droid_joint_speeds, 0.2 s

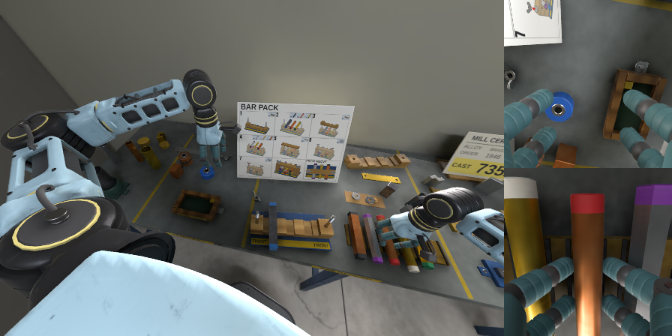R joints 72 54 -88 96 78 -78 -65, 483 -257 28, 0 0 -100, -31 95 0, 21, tips 19 -18 132, 19 19 131, -19 19 131, -19 -19 131. L joints 72 79 -64 119 90 -98 65, 402 330 181, 0 0 -100, -90 -43 0, 57, tips 19 37 131, 19 -36 131, -19 -37 131, -19 37 131. Torso joints 733. Base. Head 29 50. Camera 121 38 579, 57 31 -76, 48 -88 0

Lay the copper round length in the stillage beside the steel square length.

[0.00, 0.00, 0.00, 0.00, 0.00, 0.00, 0.00, 0.90, 0.000, 0.026, -0.013, 0.000, -0.050, -0.021, 0.000, -0.050, -0.021, 0.000, 0.034, -0.014, 0.00, 0.00, 0.00, 0.00, 0.00, 0.00, 0.00, 0.49, 0.000, 0.000, 0.000, 0.000, 0.000, 0.000, 0.000, 0.000, 0.000, 0.000, 0.000, 0.000, 0.000, 0.000, 0.000, 0.00, 0.00, 0.00]
